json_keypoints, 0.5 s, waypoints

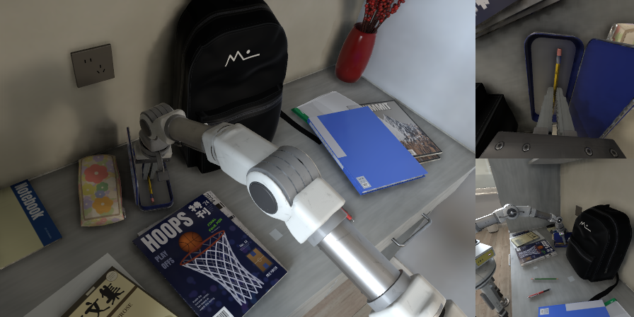R 490 569 771, 20 18 -96, -41 91 9, 5. Camera -151 357 1544, 70 -1 -71, 12 -98 13
{"arm": {"points": [465.7, 546.6, 886.1, 495.1, 557.0, 769.5, 484.7, 580.1, 771.7]}}

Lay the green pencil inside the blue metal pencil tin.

{"arm": {"points": [465.8, 546.4, 885.9, 498.2, 550.0, 768.7, 481.7, 586.6, 772.2]}}
